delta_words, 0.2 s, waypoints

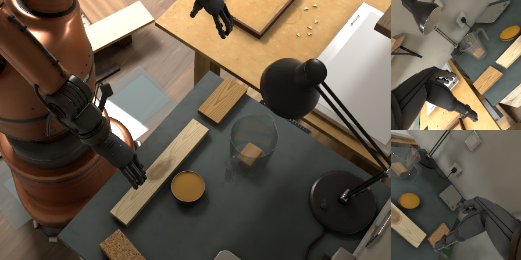R -135 1117 495, 0 100 0, 79 0 -61, 81, tips 13 -10 103, 18 89 104, 3 89 105, -11 90 102. L 49 1143 893, 0 100 0, -79 0 61, 81, tips 13 10 103, 18 -89 104, 3 -89 105, -11 -90 102. Camera 2282, 1 89 46, 100 -1 0

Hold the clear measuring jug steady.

R right 20 down 19 away 12 tipaway 9 tipright 11 close 32t500521501i500479501m500479500r500480500 L right 8 down 2 near 34
